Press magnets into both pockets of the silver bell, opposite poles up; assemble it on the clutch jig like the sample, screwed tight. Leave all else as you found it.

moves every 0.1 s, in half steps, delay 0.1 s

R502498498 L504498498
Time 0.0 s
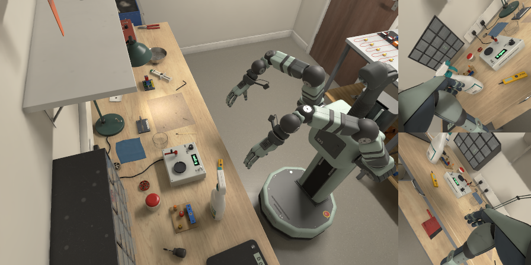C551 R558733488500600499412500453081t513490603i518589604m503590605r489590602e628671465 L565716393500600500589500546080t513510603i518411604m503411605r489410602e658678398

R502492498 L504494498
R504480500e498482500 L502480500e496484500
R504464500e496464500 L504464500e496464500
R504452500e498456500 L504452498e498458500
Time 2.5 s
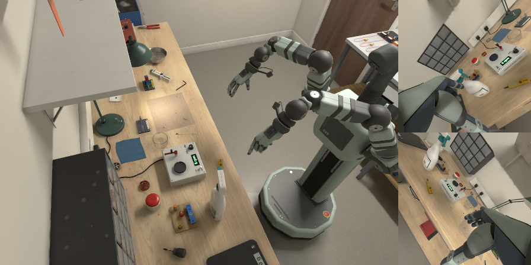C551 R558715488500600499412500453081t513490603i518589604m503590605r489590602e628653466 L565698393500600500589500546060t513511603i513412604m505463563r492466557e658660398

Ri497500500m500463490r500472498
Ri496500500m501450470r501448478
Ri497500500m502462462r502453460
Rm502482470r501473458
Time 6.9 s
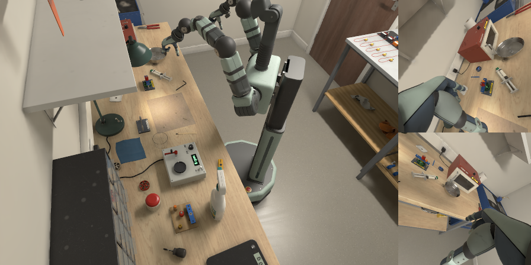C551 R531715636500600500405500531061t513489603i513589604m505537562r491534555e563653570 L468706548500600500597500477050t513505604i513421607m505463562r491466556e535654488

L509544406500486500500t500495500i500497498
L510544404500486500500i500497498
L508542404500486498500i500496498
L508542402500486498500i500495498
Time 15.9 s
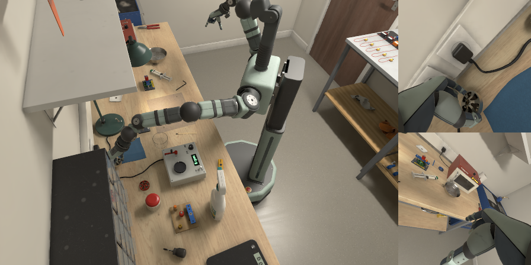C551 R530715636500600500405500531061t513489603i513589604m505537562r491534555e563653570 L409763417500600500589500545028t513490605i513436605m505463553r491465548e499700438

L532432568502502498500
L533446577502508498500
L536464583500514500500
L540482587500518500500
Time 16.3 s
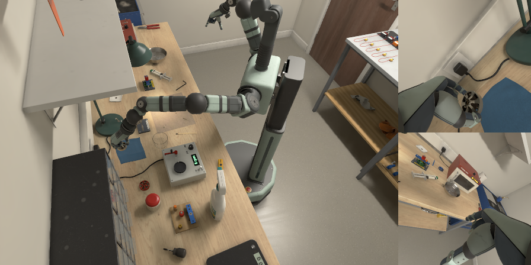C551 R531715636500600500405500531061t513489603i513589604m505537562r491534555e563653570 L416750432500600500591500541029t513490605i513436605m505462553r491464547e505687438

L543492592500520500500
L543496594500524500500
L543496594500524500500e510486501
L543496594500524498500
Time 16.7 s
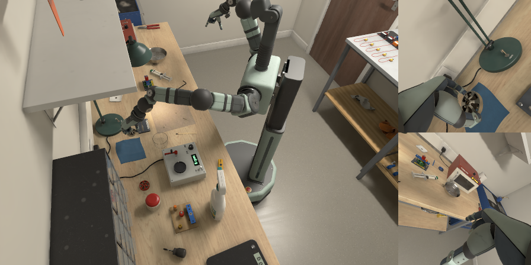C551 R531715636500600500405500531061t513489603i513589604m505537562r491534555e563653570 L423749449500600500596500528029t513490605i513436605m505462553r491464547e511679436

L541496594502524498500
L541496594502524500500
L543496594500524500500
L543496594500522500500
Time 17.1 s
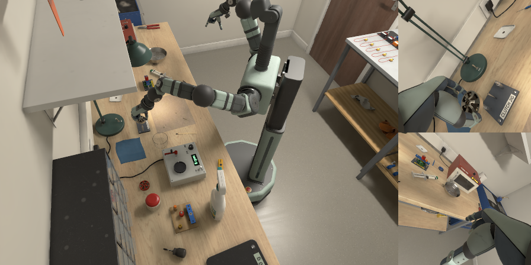C551 R531715636500600500405500531061t513489603i513589604m505537562r491534555e563654570 L434748473500600500600500508029t513490605i513436605m505462553r491464547e513676438

L541496594500522500500
L541496592500524500500
L541496592500524500500e492492533
L541496592502524500500
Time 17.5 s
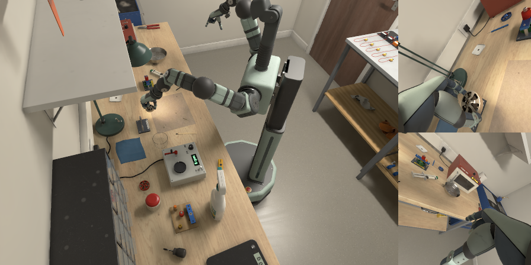C551 R531715636500600500405500531061t513489603i513589604m505537562r491534555e563654570 L442748493500600500600500490029t513490605i513436605m505462553r491464547e512672445

L541498592500524498500
L541498592500522498500
L540496585502522500500
L526496553502514500500
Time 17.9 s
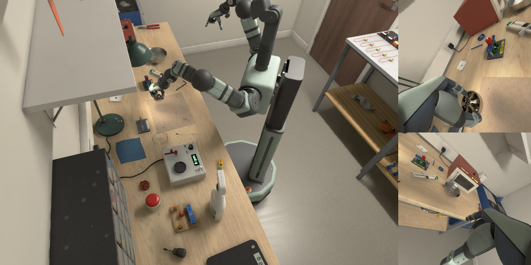C551 R531715636500600500405500531061t513489603i513589604m505537562r491534555e563653570 L451748514501600500596499473029t513490605i513436605m505462553r491464547e511670454

hold
L502498498500500500500
hold
B500499501
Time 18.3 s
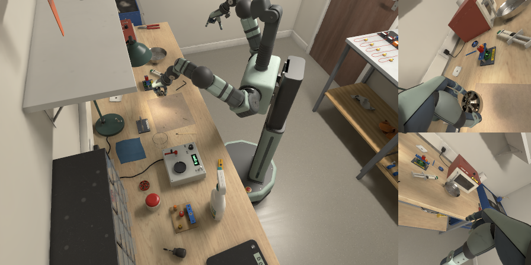C551 R531715636500600500405500531061t513489603i513589604m505537562r491534555e563653570 L454748518501600500595500469029t513490605i513436605m505462553r491464547e511669457

B499495507
B497486518
L502498500 B496476531
B495466543
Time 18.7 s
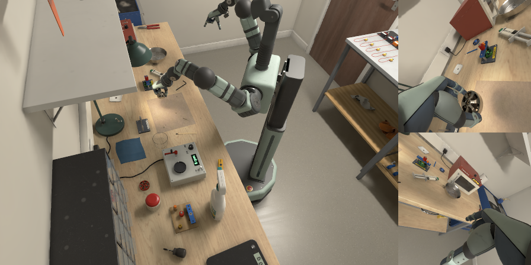C551 R528715636500600500404500529061t513489603i513589604m505537562r491534555e563653572 L454748516501600501596499471029t513490605i513436605m505462553r491464547e514669458

B494458554
B493451562
B493446569
B493443573
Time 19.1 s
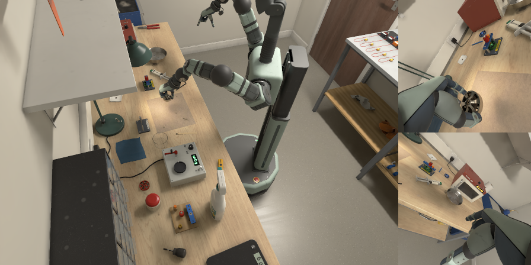C551 R516715641500600500401500511061t513489603i513589604m505537562r491534555e562653582 L465748510500600500599500490029t513490605i513436605m505462553r491464547e531669461

B493442575
B493443574
B494445571
B494449566
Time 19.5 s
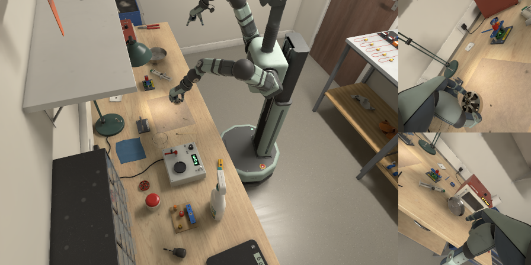C551 R499715643500600499401500488061t513489603i513589604m505537562r491534555e557654596 L479748503500600500599500512029t513490605i513436605m505462553r491464547e554669471

B494454558
B495462549
B496471539
B497480526
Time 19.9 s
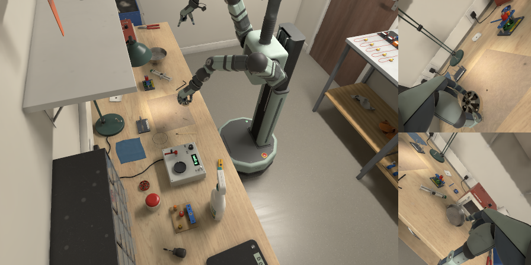C551 R485715642500600499404500471061t513489603i513589604m505537562r491534555e550654606 L489747501500600500596500529029t513490605i513436605m505462553r491464547e570669483

B498490513
hold
hold
hold
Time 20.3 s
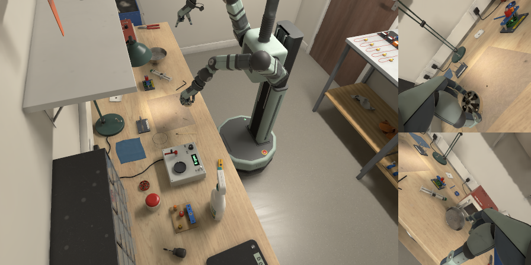C551 R483715641500600499405500468061t513489603i513589604m505537562r491534555e548654608 L492748500500600501595500532029t513490605i513436605m505462553r491464547e575669486

hold
hold
L501512540500508500500
L501526577500514500500
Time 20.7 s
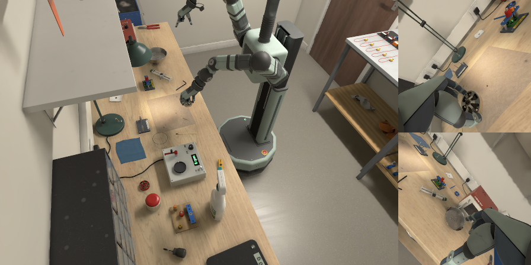C551 R483715641500600499405500468061t513489603i513589604m505537562r491534555e548653608 L492748501500600500595500532029t513490605i513436605m505462553r491464547e575669486

L499532593500516500500
L497532592500518500500
L499532591500518502500
L502530585500516502500
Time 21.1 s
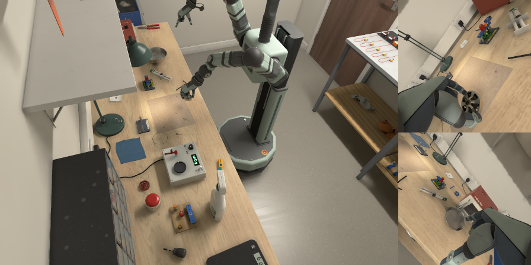C551 R483715641500600499405500468061t513489603i513589604m505537562r491534555e548653608 L491755521500600500598500519029t513490605i513436605m505462553r491464547e567670493

L504530569500512500500
L506530551500508500500
L508530533
L512530520500502500500
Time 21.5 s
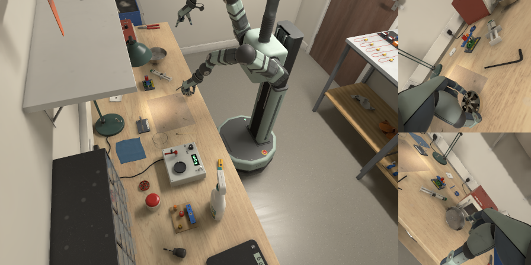C551 R483715641500600499405500468061t513489603i513589604m505537562r491534555e548653608 L492762535500600500599500511029t513490605i513436605m505462553r491464547e560672502

L513530512
L511526511e484520502
L507516507
hold
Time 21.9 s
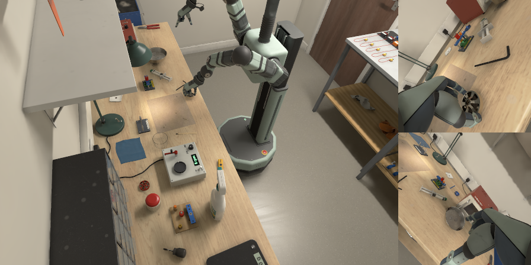C551 R483715641500600499405500468061t513489603i513589604m505537562r491534555e548654608 L493769538500600500599500510029t513490605i513436605m505462553r491464547e556675504

hold
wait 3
L502498496
L503500494
hold
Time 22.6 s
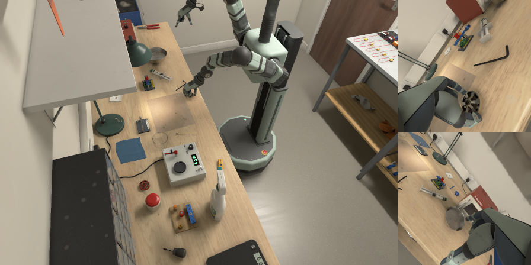C551 R483715641500600499405500468061t513489603i513589604m505537562r491534555e548654608 L494769538500600500599500510029t513490605i513436605m505462553r491464547e556676503

hold
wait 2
L502500500
L502502500
L502504500
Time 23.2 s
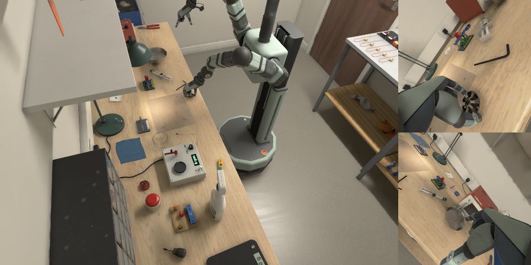C551 R483715641500600499405500468061t513489603i513589604m505537562r491534555e548654608 L494769538500600500599500510029t513490605i513436605m505462553r491464547e556676503

L502504498
L502504498
L504504500
L504504500
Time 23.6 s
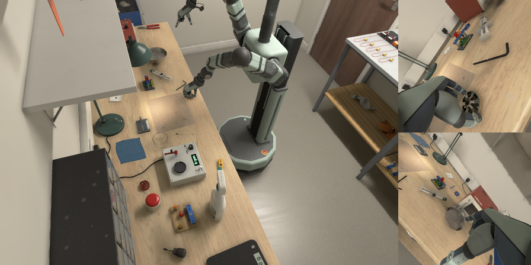C551 R483715641500600499405500468061t513489603i513589604m505537562r491534555e548654608 L494771538500600500599500510029t513490605i513436605m505462553r491464547e556677503

L502506498
L502498498
hold
hold
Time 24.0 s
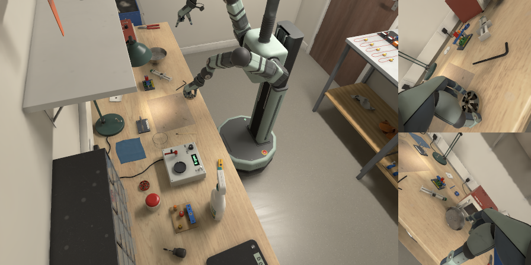C551 R483715641500600499405500468061t513489603i513589604m505537562r491534555e548654608 L494771538500600500599500510029t513490605i513436605m505462553r491464547e555677503

hold
hold
hold
Lt502481497i502517496
Lt501488500i501508500m500500501
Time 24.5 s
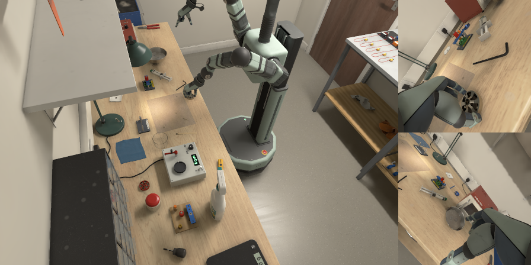C551 R483715641500600499405500468061t513489603i513589604m505537562r491534555e548654608 L494771538500600500599500510029t513490605i513436605m505462553r491464547e555677503

Lt501501502i500493502m500501504r500500502
Lt500512501i500480500m500500505r500501504
Lt500517499i500478498m500502507r500502507
Lt499517497m500501506
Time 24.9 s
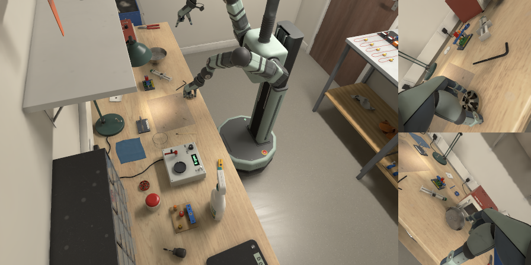C551 R483715641500600499405500468061t513489603i513589604m505537562r491534555e548654608 L494771538500600500599500510041t513496606i513423607m505463557r491465550e556677503

Lt500511497i500493498m500500505r500501504
hold
hold
hold
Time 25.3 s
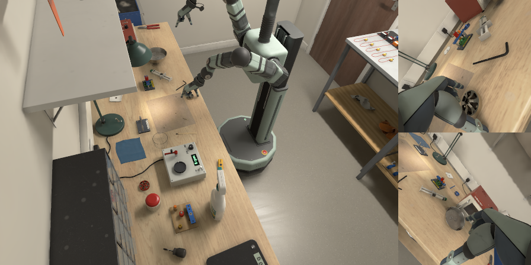C551 R483715641500600499405500468061t513489603i513589604m505537562r491534555e548654608 L494771538500600500599500510060t513510603i513412604m505463562r491467555e555677503

hold
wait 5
L502486498
L502474498t500493502i500502501
L504468500t500490499i500505501
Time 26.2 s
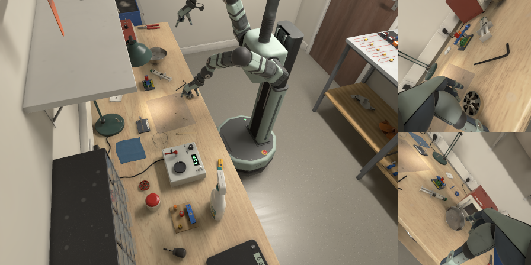C551 R483715641500600499405500468061t513489603i513589604m505537562r491534555e548654608 L493769538500600500599500510061t513511603i513411604m505463563r491467555e556676503

L504466500t500488495i500508500
L503462494500496500500t500488489i500510495
L502462486502492500500t500489488i500510491
L501474472506484501500t500489491i500509487
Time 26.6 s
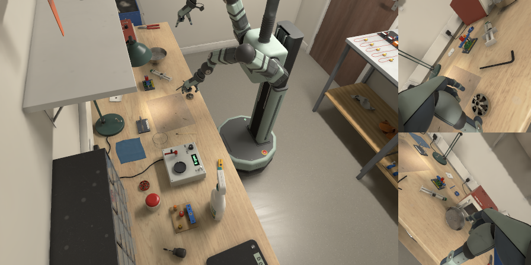C551 R483715641500600499405500468061t513489603i513589604m505537562r491534555e548654608 L494761537500600500599500512039t513495597i513423603m505463563r491467555e560672503

L503488458508476503500t500489496i500509491
L503500446508470503500t501490498i501509495
R503502492500498500500t500502501i500498501 L503504440508466503500t501491499i501510499
R505518460498488500500t500505501i500495501e505500489 L503506438510464503500t501491500i501510500
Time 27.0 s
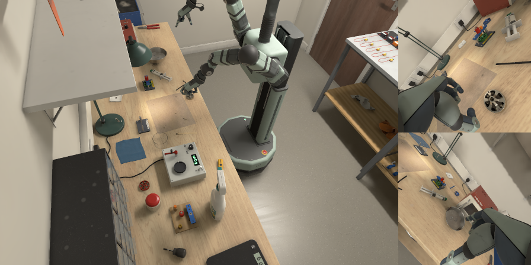C551 R483715641500600499405500468061t513489603i513589604m505537562r491534555e548654608 L494759527498600506595500531021t514483591i513435592m505463563r491467555e563671499

R507534424496478500500t500508501i500492501e513502479 L503506440510464503500i501511500
R509540408496474498500t500510501i500493501e507506473 L503506438507464505500i500505500
R509542406496474498500t500510500i500494500e509504477 L503506438507466507500i500503500
R509542408496474498500t500504501i500498500e503506476 L503506440507466507500t500504499i501504499m500500499
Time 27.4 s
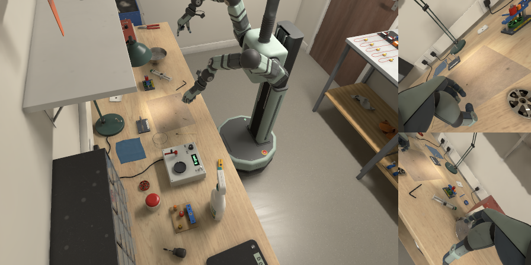C551 R484722625502600497412500453048t513498604i513581605m505537562r491534555e550654604 L494761514492599511583500556008t514475591i514445592m505463563r491467555e564672494

R509542410496474498500t500504501i500488501m500500499r500500499e500508480 L503506440507464507500i500502500m500501500
R509544410496474498500t500493498i500498500m500500501r501500500e498508486 L503506440505464507500t500501500m500501500
R509542408496474498500t500497499i500499500m500500501e495508489 L503506440505466507500t500499500i500501500m500500501
R509542408496474498500t500498498r500500501e494502501 L503504442505466507500t500495499i501505498m500499499r500500499
